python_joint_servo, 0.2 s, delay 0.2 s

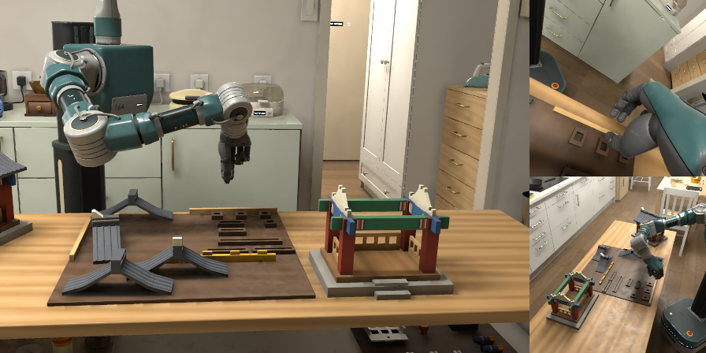R joints 67 29 -59 85 103 -96 -72, 501 -32 112, 0 0 -100, -58 81 0, 22, tips 16 28 124, 24 66 125, 6 65 125, -10 40 66, -21 39 60. Torso joints 640. Base. Camera 1358 -1157 480, -53 81 -25, 83 56 3
arm.servo_j([1.163, 0.514, -1.028, 1.477, 1.804, -1.684, -1.253])
arm.gripper.move(0.022)
arm.move_thumb(0.016, 0.028, 0.124)
arm.move_index(0.024, 0.066, 0.125)
arm.move_middle(0.006, 0.065, 0.125)
arm.move_ring(-0.010, 0.040, 0.066)
arm.move_little(-0.021, 0.039, 0.060)
torso.move(0.640)
base.move(0.000, 0.000, 0.000)

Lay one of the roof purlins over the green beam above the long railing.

arm.servo_j([1.116, 0.474, -1.088, 1.436, 1.771, -1.665, -1.380])
arm.move_index(0.024, 0.067, 0.125)
